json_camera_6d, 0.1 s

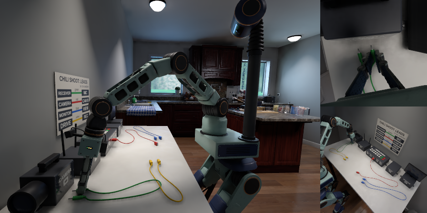R -267 273 546, -23 97 4, -24 -10 97, 11. Base. Camera 352, 2 -100 -10
{"arm": {"position": [-0.267, 0.273, 0.546], "rotation": [-0.942, -0.215, -0.257, -0.241, -0.098, 0.966], "gripper": 0.011}, "base": [0.000, 0.000, 0.000]}

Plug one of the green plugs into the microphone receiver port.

{"arm": {"position": [-0.267, 0.276, 0.546], "rotation": [-0.943, -0.213, -0.257, -0.241, -0.098, 0.966], "gripper": 0.006}, "base": [0.000, 0.000, 0.000]}
